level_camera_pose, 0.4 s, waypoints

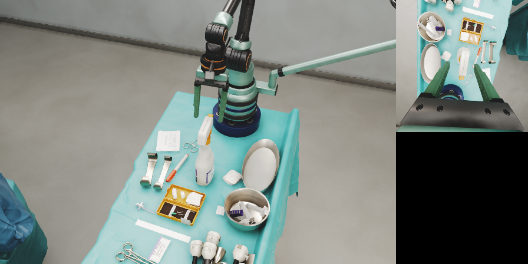R 24 723 821, -8 98 -18, -97 -3 25, 59. Camera 984, -1 69 72, 100 1 0
R506681455492598482403497525059

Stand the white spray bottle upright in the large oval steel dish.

R505689454492598482403497525059
